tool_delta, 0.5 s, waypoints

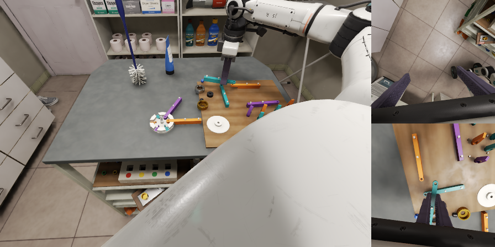R 157 407 570, 0 100 0, -28 1 -96, 11. L -572 254 -166, 0 100 0, 74 0 67, 128. Base. Head -42 50. Camera 476, 0 77 64, 100 0 0

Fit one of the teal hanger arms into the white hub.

R348627507499500553489 L500500501500500500500 B500500500 E501500
